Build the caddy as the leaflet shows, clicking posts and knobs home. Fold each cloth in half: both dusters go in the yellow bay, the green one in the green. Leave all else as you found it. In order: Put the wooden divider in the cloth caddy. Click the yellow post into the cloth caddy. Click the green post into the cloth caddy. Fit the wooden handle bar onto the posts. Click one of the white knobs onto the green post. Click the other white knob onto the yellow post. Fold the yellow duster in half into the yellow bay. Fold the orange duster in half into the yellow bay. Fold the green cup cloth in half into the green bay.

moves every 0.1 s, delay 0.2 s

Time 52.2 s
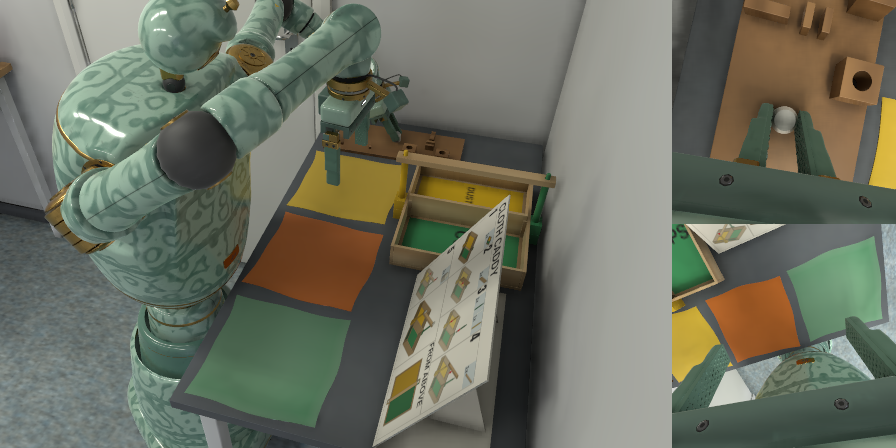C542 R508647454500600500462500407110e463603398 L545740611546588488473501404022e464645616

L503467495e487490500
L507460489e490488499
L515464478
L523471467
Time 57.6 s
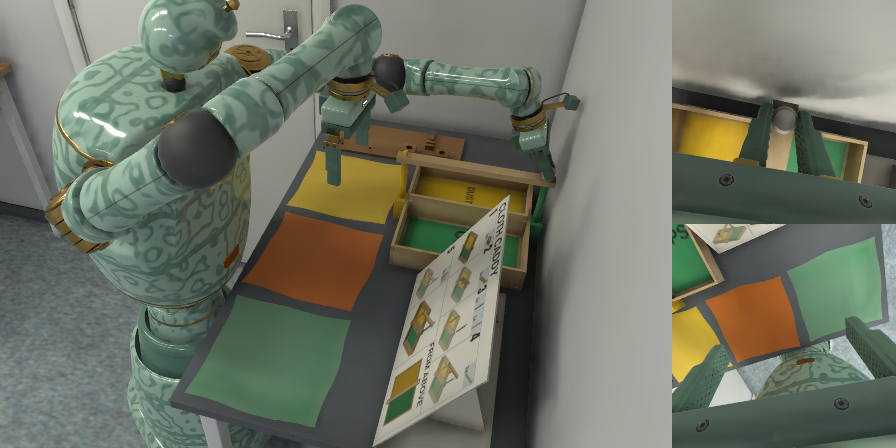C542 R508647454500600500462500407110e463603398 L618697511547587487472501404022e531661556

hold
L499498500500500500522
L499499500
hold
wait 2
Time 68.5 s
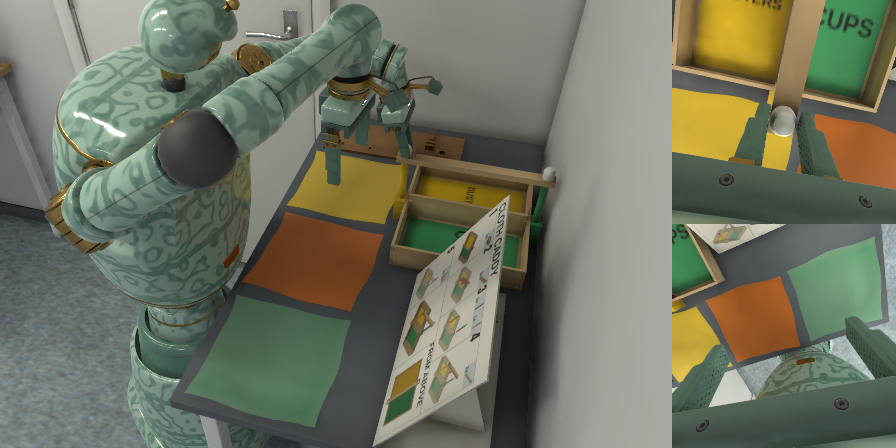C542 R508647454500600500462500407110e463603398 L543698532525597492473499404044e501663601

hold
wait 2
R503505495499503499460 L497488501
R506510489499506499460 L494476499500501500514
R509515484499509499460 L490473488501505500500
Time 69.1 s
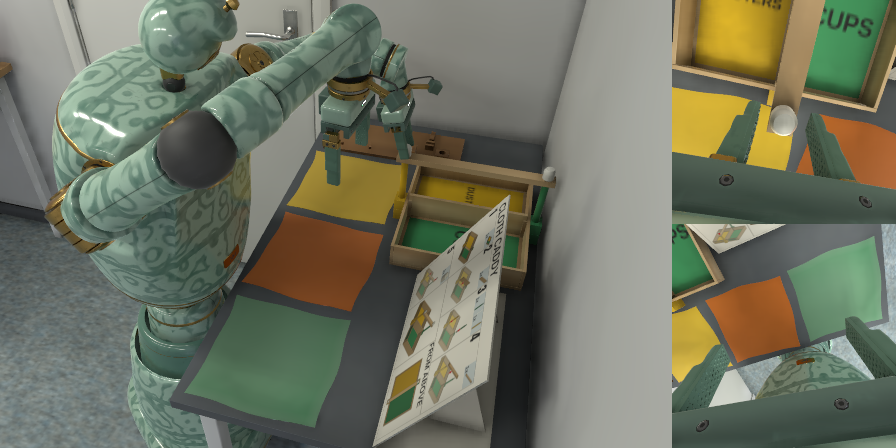C542 R508647454500600500462500407110e463603398 L543698532524597492473499404044e501663601

R511518481498511498480 L485478475502509501500
R513521478498513498500 L482487463502513502500
R513522477498513497500 L480495456502516503500
R513522477498513497500 L479498453502517503500e532495463
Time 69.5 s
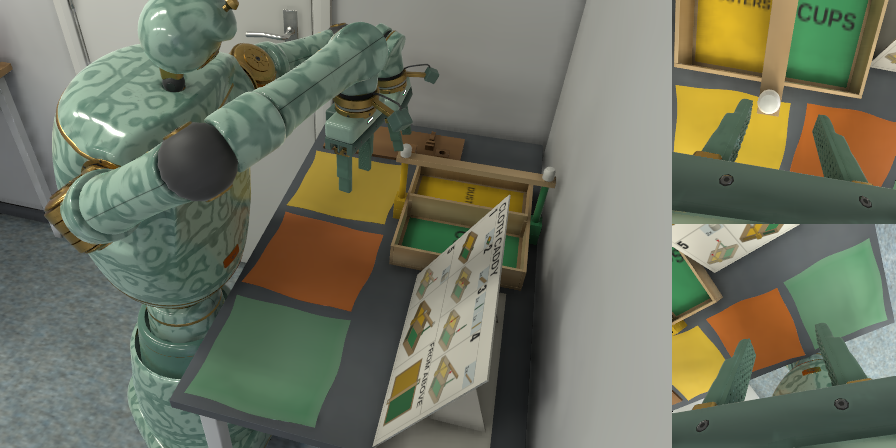C542 R512653448502600498451499413058e464606395 L539688527523597492466500406058e507662596

R513522477497514498500 L479498453502517503500e530489460
R513522477497514498500 L479498453502516502500e527486459
R513522478497513497500 L479499453502516503500
R513522477498513497500 L478498453502517503500
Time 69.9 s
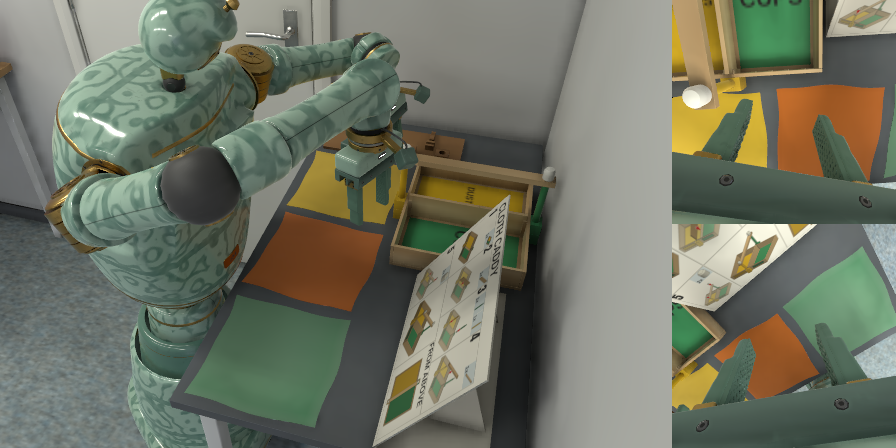C542 R518663439504600494434498424058e465611390 L530686508518598490445502417058e521661580

R513522476498513497500 L478499453501517503500e518492453
R513522476497514497500 L479498452501517503500
R513522478497513498500 L479498453501517503500
R512520479498512498500 L479498455501517503500
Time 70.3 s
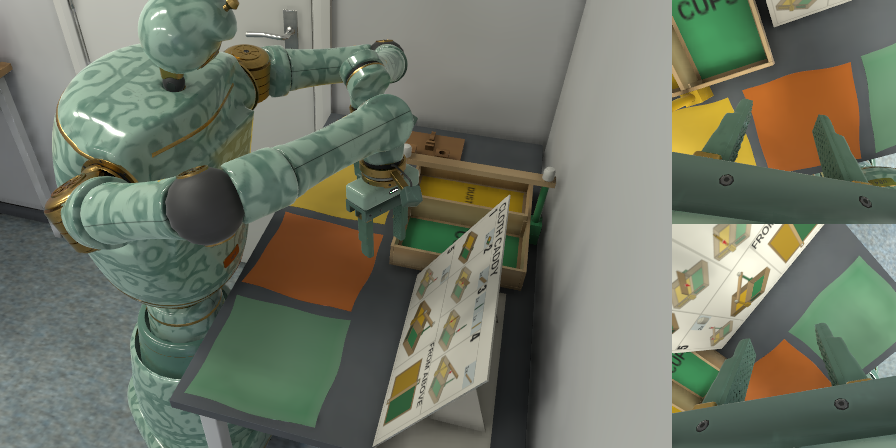C542 R525674428506599489419499441058e466618386 L520686486511599490424502435058e532655555

R510518482498511498500 L481499458501515502500e503503452
R508514485498509498500 L484499465501512502500e500504459
R506510489499507498500 L488499474500510502500e498504469
R503505494 L493499486e498503483
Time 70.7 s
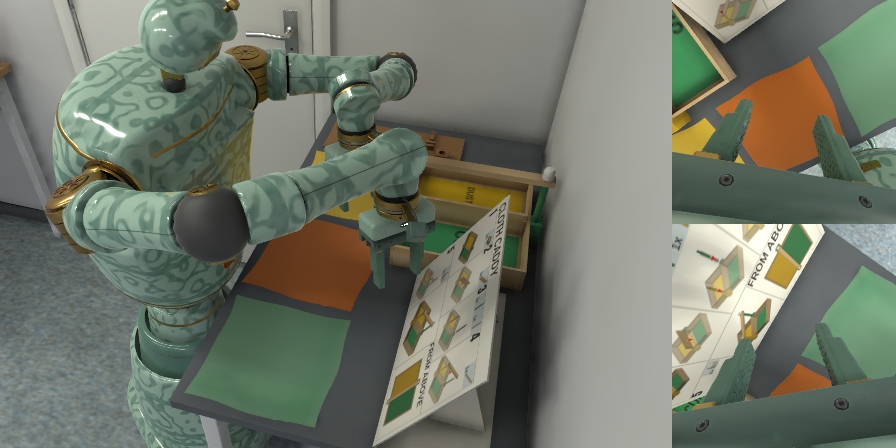C542 R530682419506599485410499456058e468622385 L512685467506599492411501454058e534654535

hold
R499500501499500500500 L499499500500500500500
hold
R500499500 L500500500
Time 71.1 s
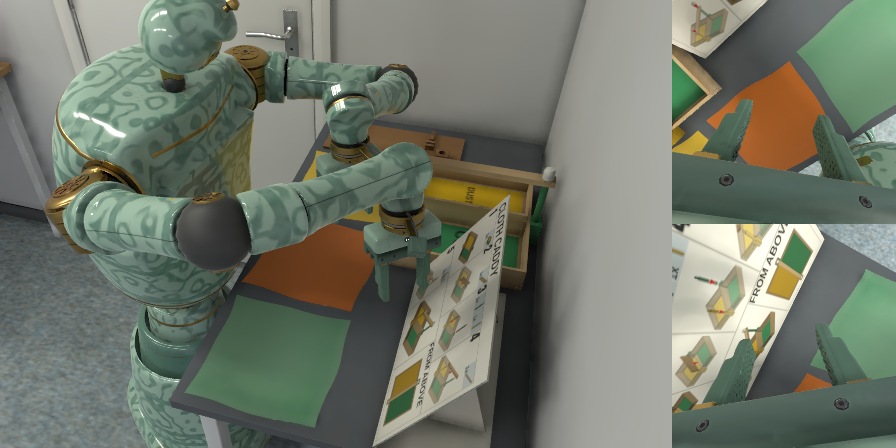C542 R531684417507598484408500460058e468623384 L510685462504600492408500460058e533655531

L500500500
hold
R499499501
hold
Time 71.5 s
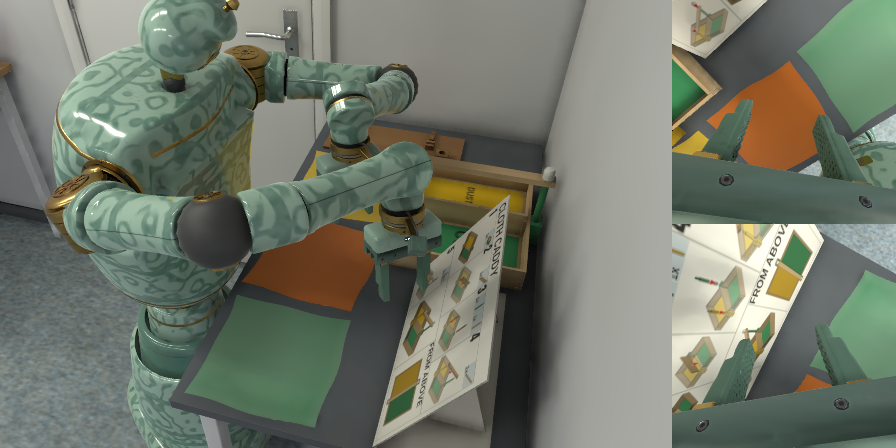C542 R531684417507598483408500460058e468623385 L510685462504600492408500460058e533655530

hold
R499499500
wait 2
Le500496502
Le501489505
Le501483507
Le500483506
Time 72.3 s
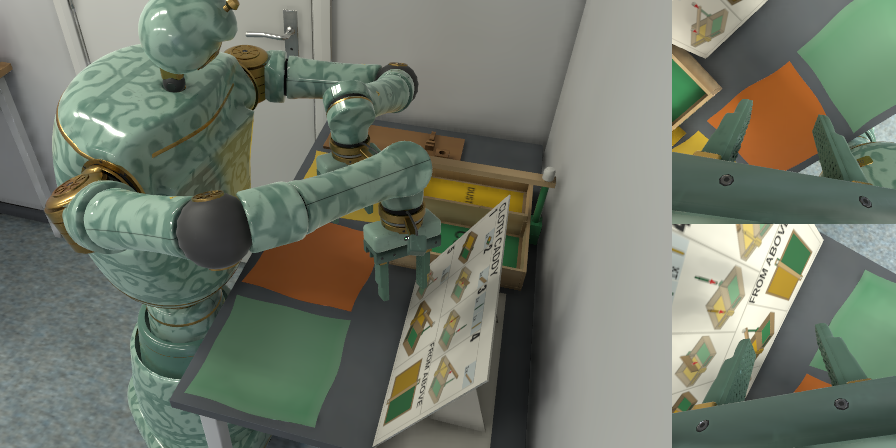C542 R531684417507598483408500460058e468623384 L510685462504600492408500460058e533653531

hold
hold
hold
hold
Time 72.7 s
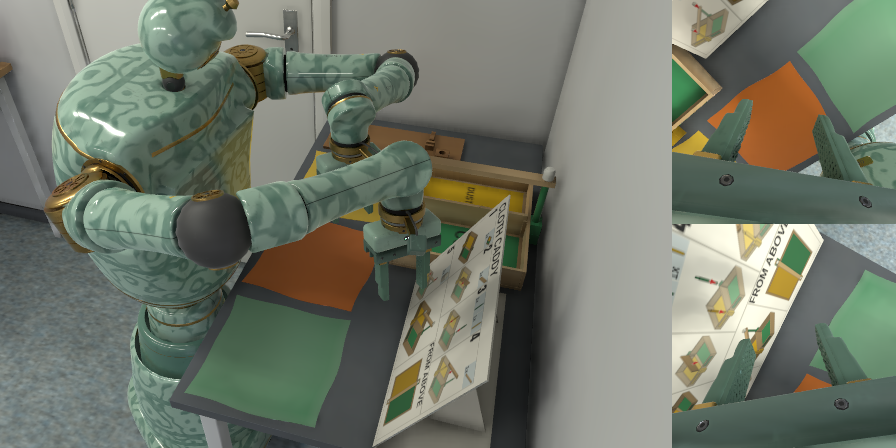C542 R531684417507598483408500460058e468623385 L510685462504600492408500460058e533648533

B499501504
B498502512
B495504523
B493506534
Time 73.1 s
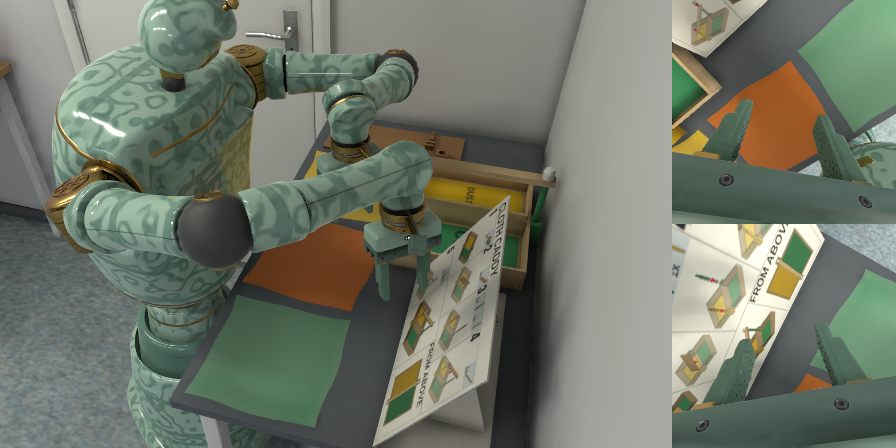C542 R531684418507598484409500459058e468623385 L510685463504600492409500459058e533648533

B490508545
B489509554
B487510562
B485511569
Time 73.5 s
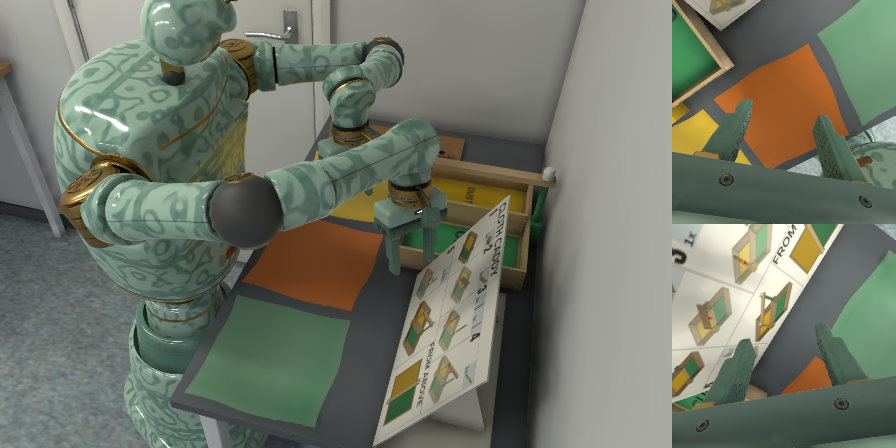C542 R537684435509598484414500450058e476623394 L510685478505600492414500450058e527648547

R499499501 B484512574
B483513578
B483513580
B482514582
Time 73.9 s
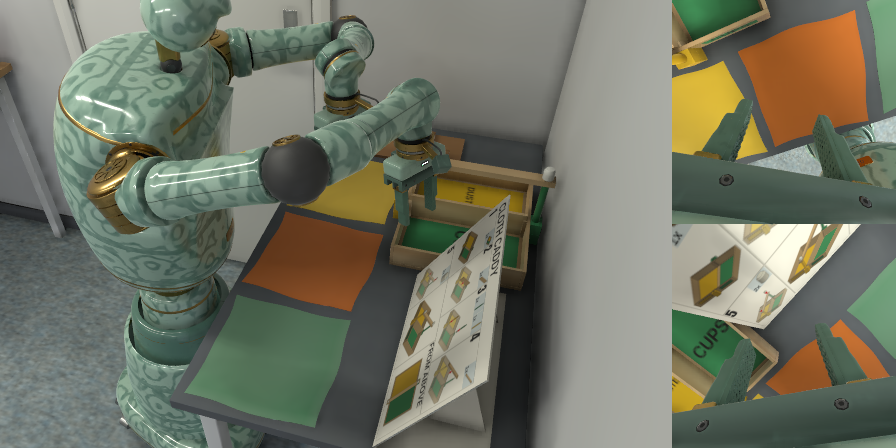C542 R541684474512598487428500431058e493623421 L506685509506600494428500431058e503648583

B482513581
B483513578
B484512574
B486511568
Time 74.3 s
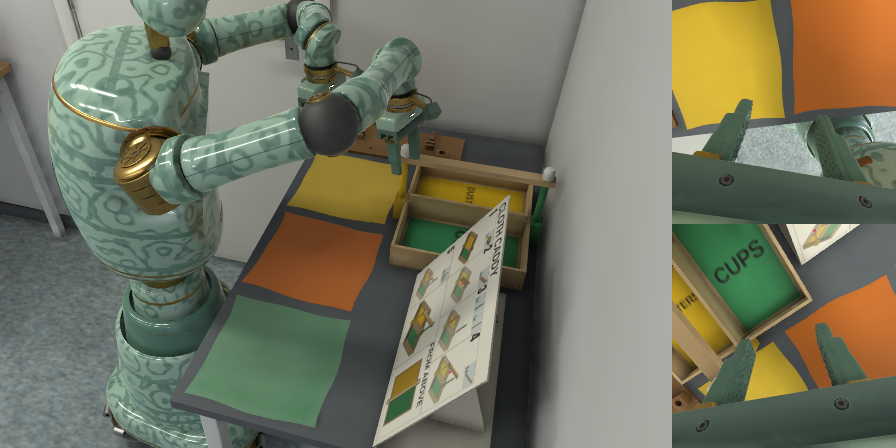C542 R537684508515598490444500417058e501623443 L495685535507600495444500417058e482648604

B487510561
B489509553
B491508543
B493506533
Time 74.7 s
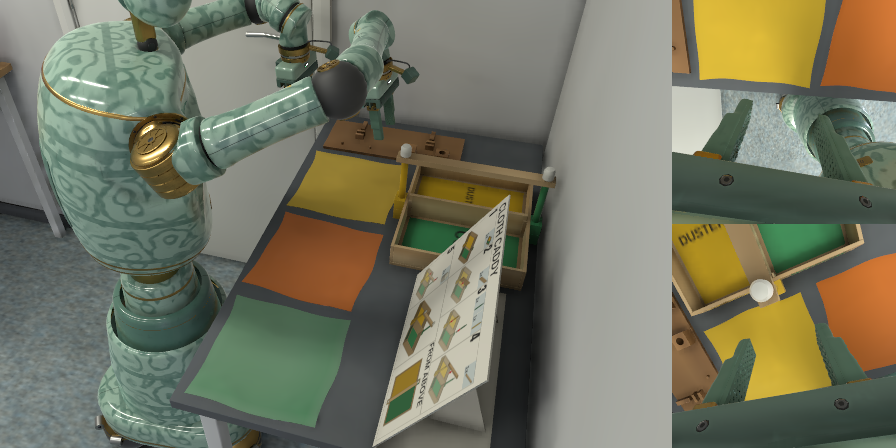C542 R528684538517598493461500408058e504623469 L481685556508600496461500408058e453648622

B495504522
L500499499500500500500 B498502512
L500499499
hold
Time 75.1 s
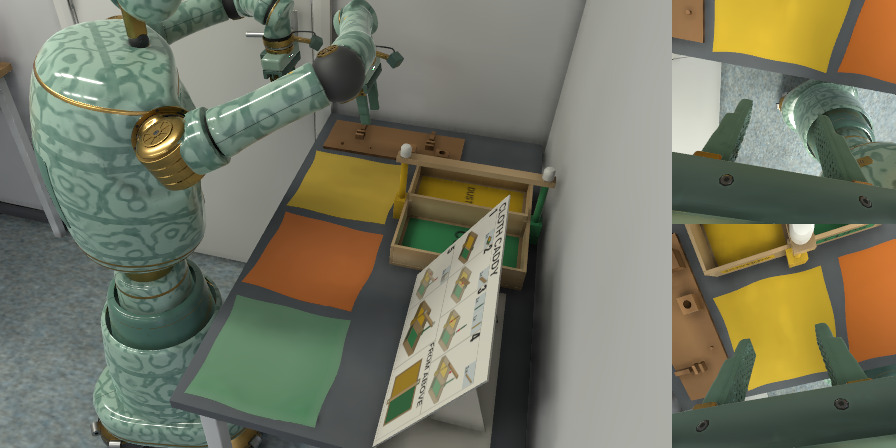C542 R521684551517598494469500405058e504623482 L473685565509600497469500405058e437648629

hold
hold
hold
hold
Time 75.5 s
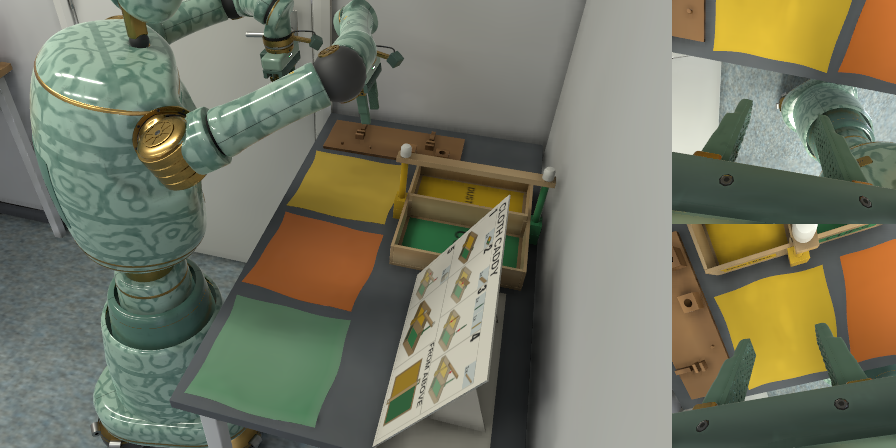C542 R521684551517598494469500405058e504623483 L474685565509600497469500405058e436648630

R504513501 L504513500
R508527503500499500500 L509527501
R512540504 L514540502500499500500
R514546505500499500500 L517546503e501543494
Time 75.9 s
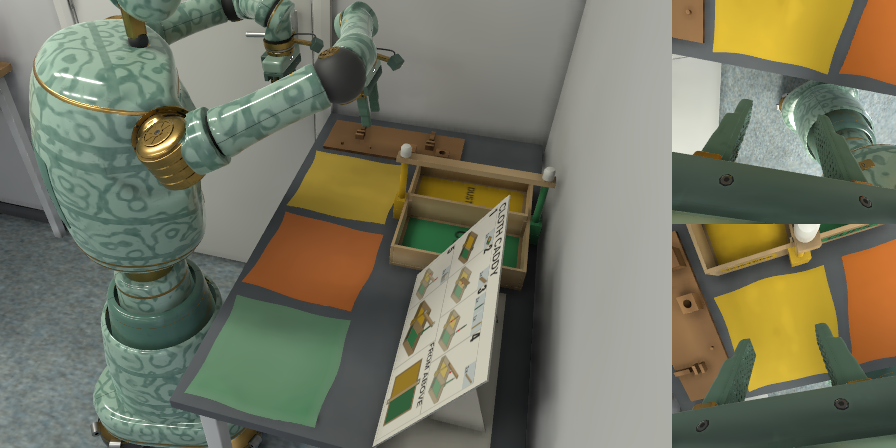C542 R523690552517598494470500405058e505626484 L475691565509600497469500405058e437653629

R515551505501499500500 L517551502500499500500e499549492
R515552505501498500500 L517552502500499499500e496548490
R515552505 L517552502500499499500e494545489
R513552504 L515552502500499499500e492543487
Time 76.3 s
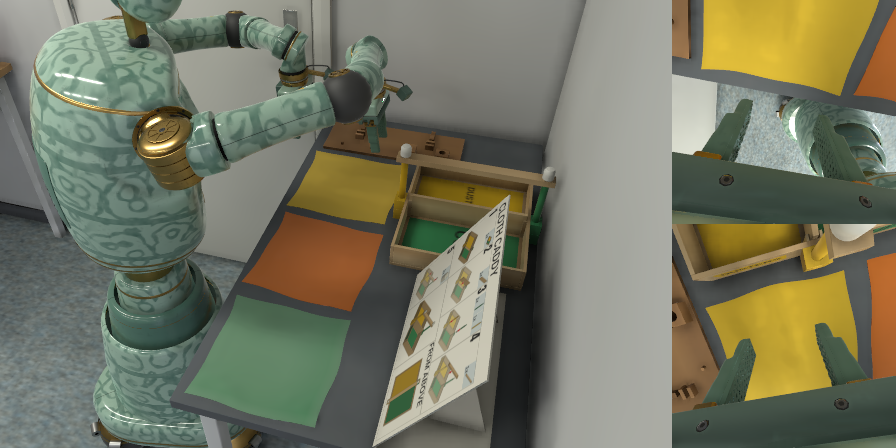C542 R529710554516599495471500404058e508639488 L483711566508600497471500404058e437672626

R509550503 L510550502
R505547502 L506547501
R501538501 L502539500
R500529500500499499500 L500530500
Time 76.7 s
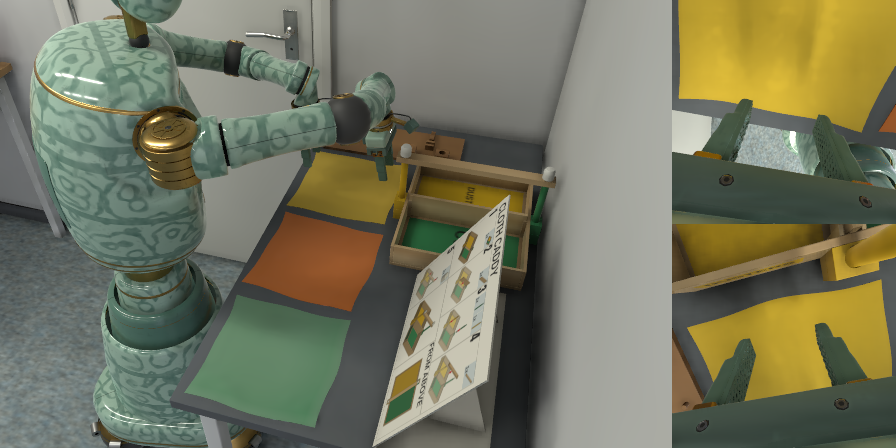C542 R534732556516599495472500404058e507653492 L488733567509600497471499404058e433688621

R499520500 L499520500
R499513500 L500513500
R500508499 L500509500
R500507499 L500507499
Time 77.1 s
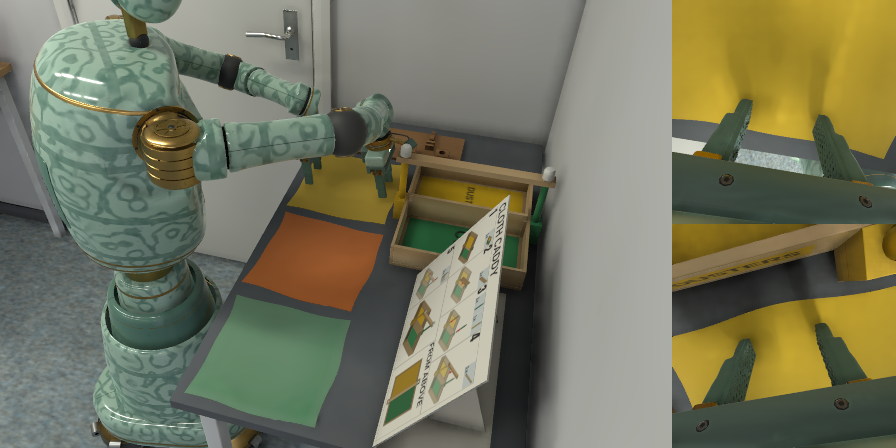C542 R534742556517598495472500404058e506660494 L488743567509600497471500404058e430694619

L499504500
hold
hold
R500503500500500500490 L499503500500499500490
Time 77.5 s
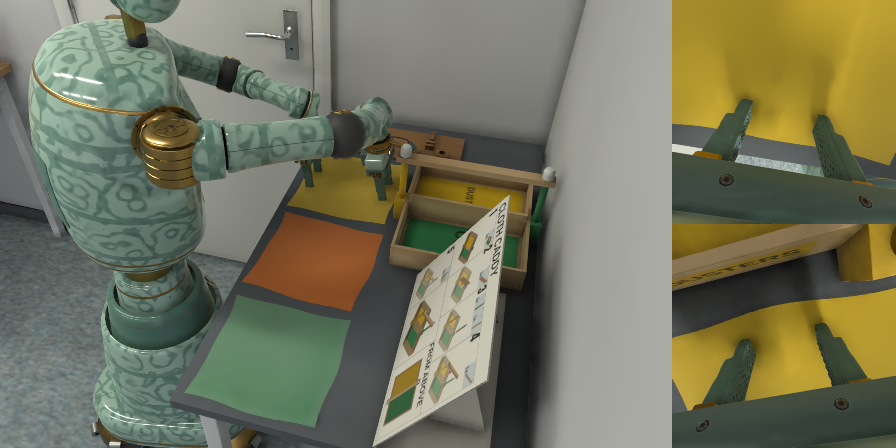C542 R534743556517598496473501404058e506660494 L488744567510599497471500404058e430694619

R501502499500500500490 L499503500500499500490
R501502499500500500490 L498503500500500501490
R502502499500500500490 L498503501500500501490
R502502499500500500490 L497503501500500500490
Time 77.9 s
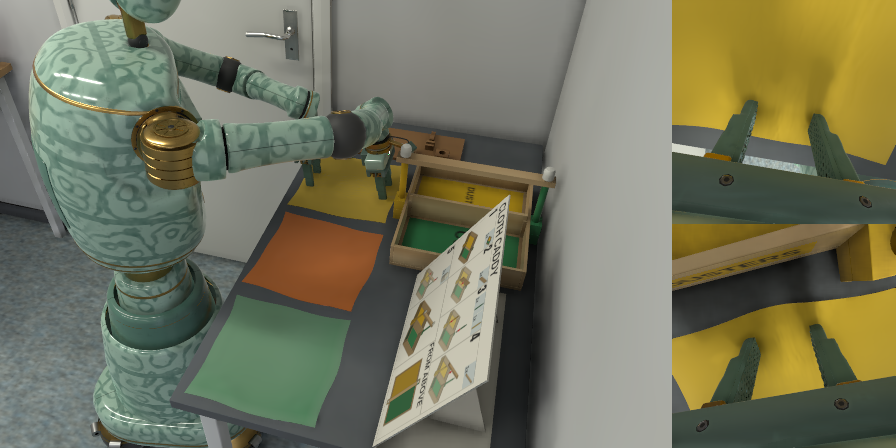C542 R534743556517598496473501404042e506660494 L488744567510599497472499404048e430695619

R503502499500500500490 L497503501500500500490
R503502499500500500490 L497503501500500501490
R503502500500500500490 L497503501500500501490
R503502499500500500490 L497503501500500501490
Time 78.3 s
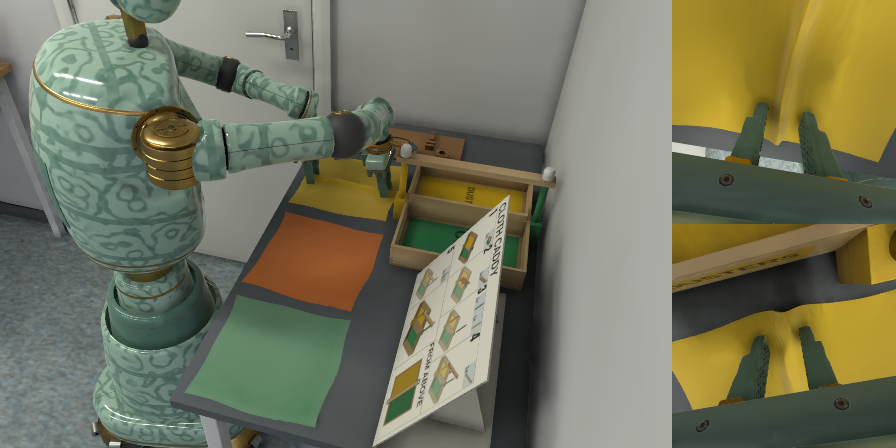C542 R534743556517599496473501404022e506661494 L487744567510599496472499404029e429695619

R503502499500500499490 L497503501500500501490
R502502499500501499494 L497503501500500501490
R502502499500501500495 L498503501500500501494
R502502499500500500500 L498503501500500501495
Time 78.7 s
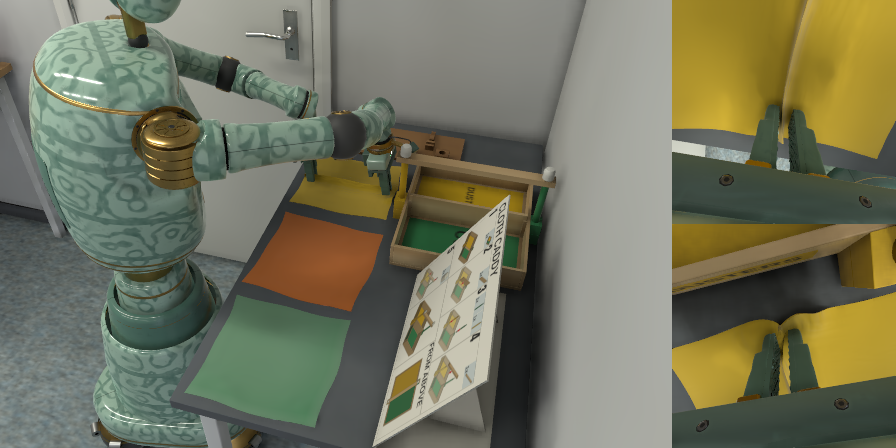C542 R535743556517599496472501404005e506661494 L487744567510599496472499404010e429695620

hold
hold
R500494499 L500494500
R499484499 L501484500
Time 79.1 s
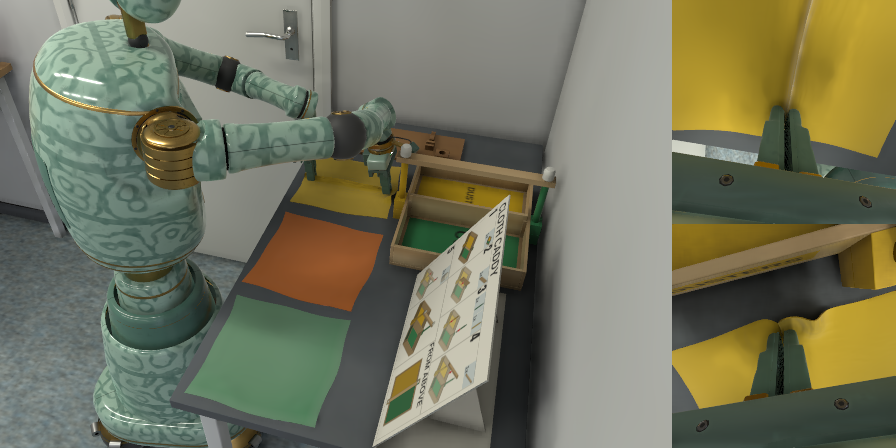C542 R535743556516599496473501404003e506661494 L487744567510599496472499404003e429695620

R499470500 L502469500e509484504
R498461500 L500460500e510478506
R499455500 L499455499e512472507
R500453500 L500453499
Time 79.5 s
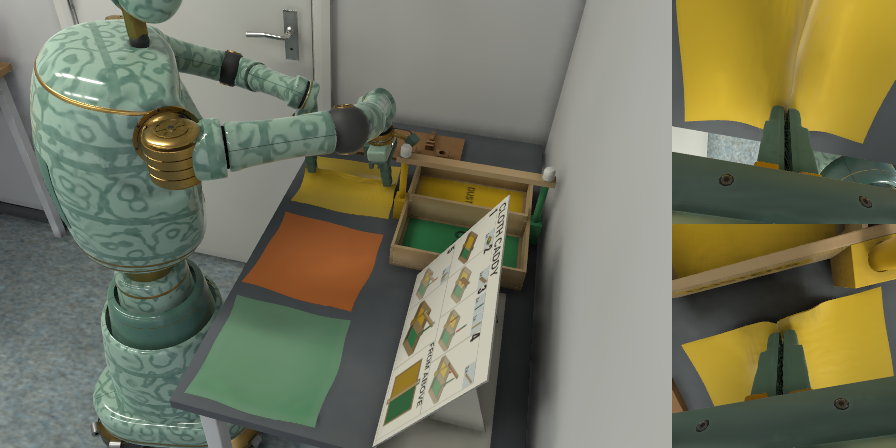C542 R534732556517598496473501404002e508653492 L487733567509600496472499404003e432688621

R501451499499499500500 L501451497500499500500
R502451498499498499500 L502451494500498500500
R508452495500495498500 L505452486500495499500e518461494
R513454493500492497500 L509454478500491499500e521462486
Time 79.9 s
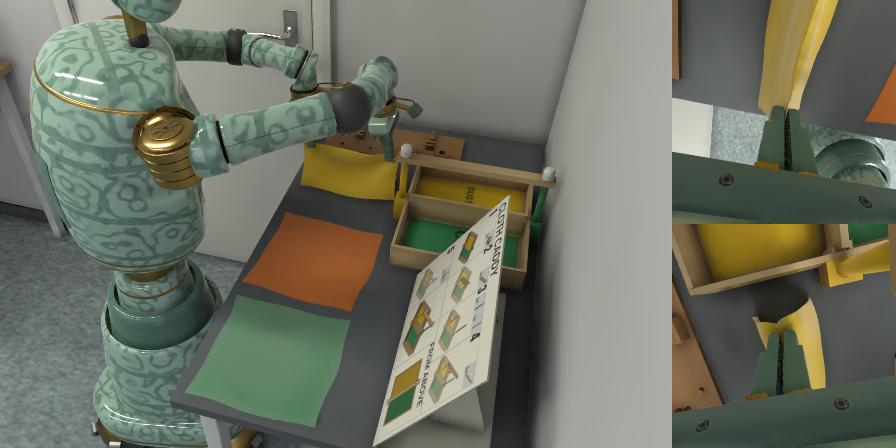C542 R535712555518598496474501403002e507641489 L488713566510599497473499404003e438673624

R516460491499489497500 L512460471500489499500e523464479
R517465490499488496500 L513465469500488498500e521466476
R515473491499489496500 L511473473500489498500
R510480494499492497500 L509480480500492498500
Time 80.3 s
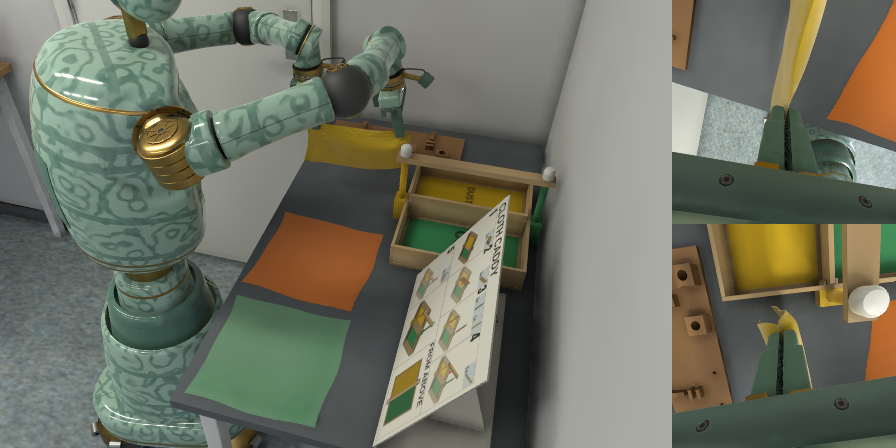C542 R542695552523597498489501401002e507631484 L492696556512599499488500401003e447657616

R505490497499496499500 L505490489499496499500
hold
R500500500
hold
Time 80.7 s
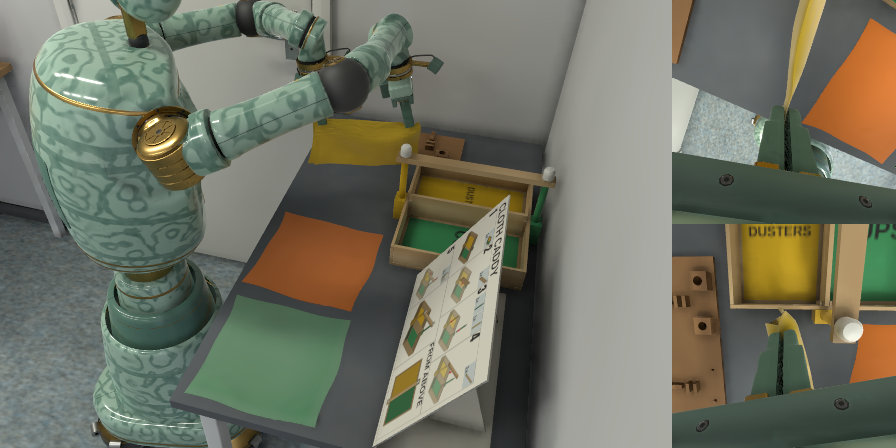C542 R544689550525597499496500400002e506628483 L495690550513599499496500400003e450652611

hold
hold
B502499500
B505499500
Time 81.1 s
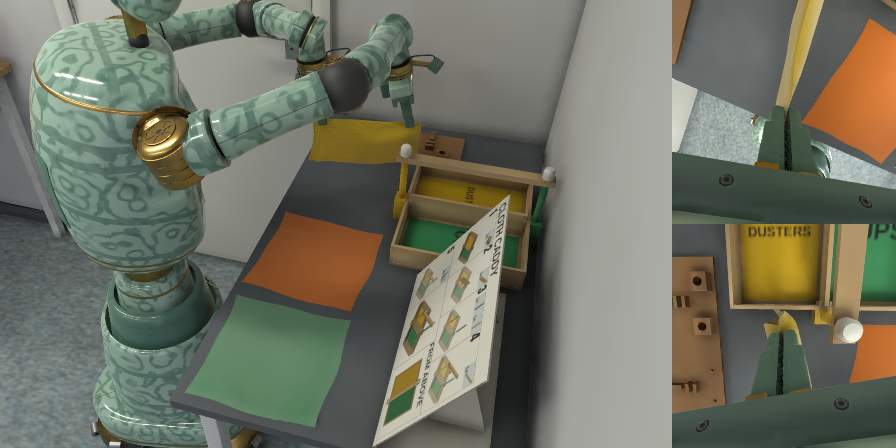C542 R545689550525597499496500400002e506628483 L495691550513599499495500400003e450652611

B507498501
B509497501
B512496501
B514496501
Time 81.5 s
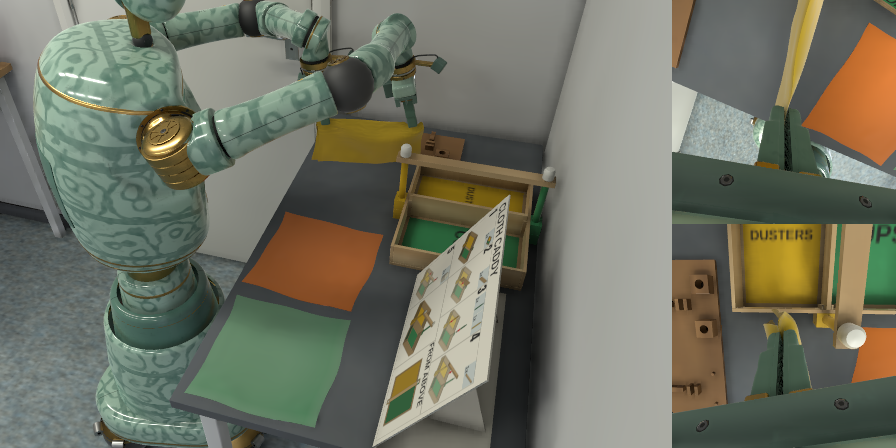C542 R547689551525597499496500400002e509628483 L498691551513599499496499400003e453652612

B516495501
B518494502
B519494502
B520494502
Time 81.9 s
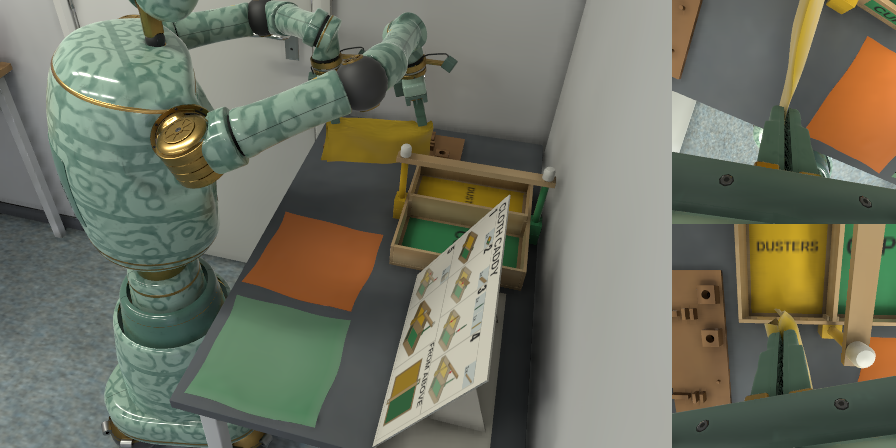C542 R554689553525597499497500400002e516628485 L504691552513599499496500400003e459652613

B521494501
B522493502
B523493502
B523493502
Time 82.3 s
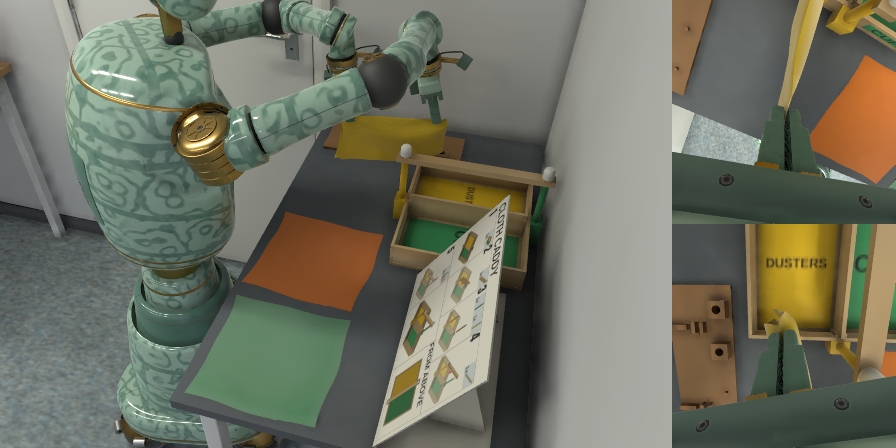C542 R561689555525597499497500400002e523628487 L512691554513599499496500400003e465652614

B523493501
B522493502
B522493502
B521493502
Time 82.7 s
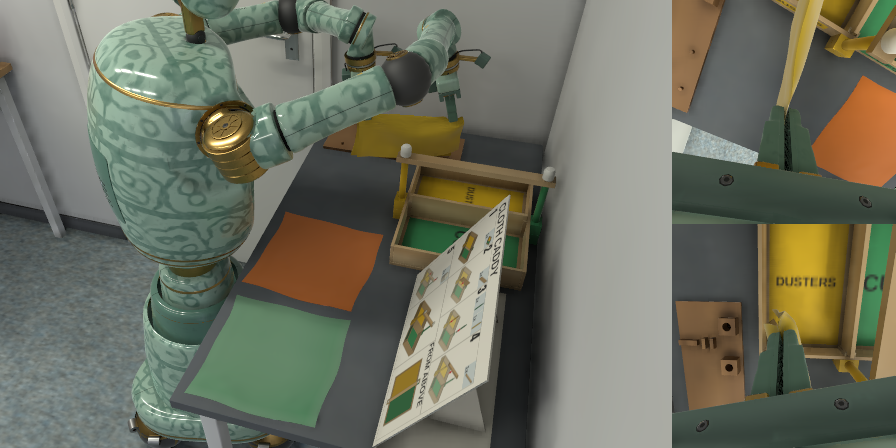C542 R571689557525597500498500400002e533628489 L522691556513599499497500400003e475652616

B520494501
B518494501
B517495501
B515495502
